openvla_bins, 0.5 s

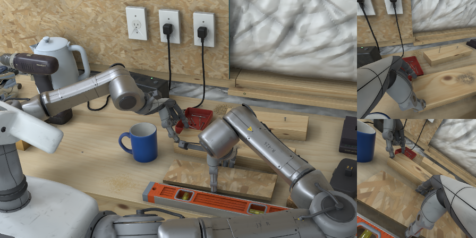R 106 155 1475, -2 83 56, 31 -53 79, 95, tips 9 -6 134, 24 106 136, 7 106 135, -11 106 132. L 9 36 1625, 53 80 27, -34 49 -80, 41, tips 12 -12 134, 16 -91 136, 6 -47 80, -11 -43 72. Camera 947, -5 -85 -53

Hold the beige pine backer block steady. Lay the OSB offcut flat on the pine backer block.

150 71 127 130 137 133 198 127 128 128 128 128 128 128 128 128 128 128 128 128 128 128 128 128 128 105 128 127 127 128 130 128 128 128 128 128 128 128
